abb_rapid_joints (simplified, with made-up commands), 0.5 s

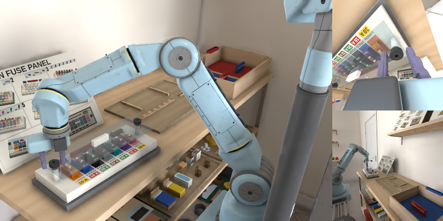R joints -17 31 29 88 -38 77 -124, 497 313 110, 1 -1 -100, 47 88 0, 38. Torso joints 424. Base. Camera -158 765 677, 50 -73 -47, -81 -59 5
MoveAbsJ [-17.1,31.4,28.6,87.5,-38.3,77.0,-124.4], v10, fine, tool0;
g_MoveTo 37.7;
Set_torso [424.4];
Set_base [0.0,0.0,0.0];

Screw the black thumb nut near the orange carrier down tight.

MoveAbsJ [-12.5,34.4,36.4,85.2,-44.7,80.0,-162.7], v80, fine, tool0;
